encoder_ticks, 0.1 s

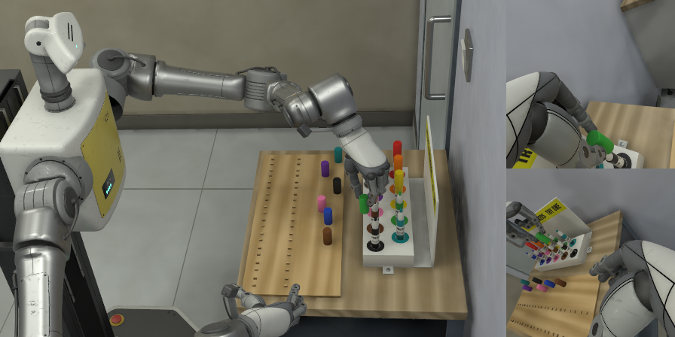R joints 11 72 -5 92 -51 67 -154, 521 -346 177, -27 91 -32, 93 16 -34, 104, tips 9 -10 133, 25 112 135, 6 113 135, -11 113 131. L joints 76 20 -44 86 58 -81 25, 714 -97 193, 1 -1 -100, -70 71 -1, 8, tips 16 -33 135, 17 -66 136, 7 -48 77, -10 -43 68. Torso joints 659. Base. Camera 708 -1314 1269, -14 77 -63, 99 10 -10
2176,2863,1991,3099,1467,2815,295,104,9,-10,133,25,112,135,6,113,135,-11,113,131,2916,2271,1543,3028,2703,1121,2329,8,16,-33,135,17,-66,136,7,-48,77,-10,-43,68,659,0,0,2048

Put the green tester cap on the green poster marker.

2176,2863,1991,3099,1468,2815,295,104,9,-10,133,25,112,135,7,113,135,-11,113,131,2916,2303,1563,2966,2735,1149,2244,0,16,-36,134,17,-64,135,7,-47,77,-10,-43,69,659,0,0,2048
